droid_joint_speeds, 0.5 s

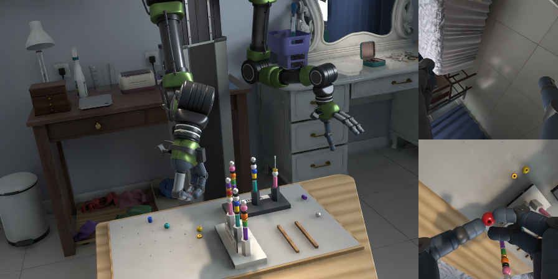R joints 25 20 94 -23 -80 -146, 562 -492 166, 1 -1 -100, -47 88 -1, 4, tips 0 -12 129, 12 13 131, -12 6 129. L joints 0 -18 119 -2 -100 -3, 438 223 68, 66 0 -76, -75 6 -65, 126, tips 0 75 145, 12 -74 147, -12 -74 147. Torso joints 641. Base. Camera 1346 -957 670, -77 52 -37, 59 81 -9

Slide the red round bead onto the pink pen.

[-0.41, -0.23, 0.39, -0.03, -0.18, -0.01, 1.00, 0.000, 0.000, 0.000, 0.000, 0.000, 0.000, 0.000, 0.000, 0.000, 0.00, 0.00, 0.00, 0.00, 0.00, 0.00, 0.00, 0.000, 0.000, 0.000, 0.000, 0.000, 0.000, 0.000, 0.000, 0.000, 0.000, 0.000, 0.000, 0.000]
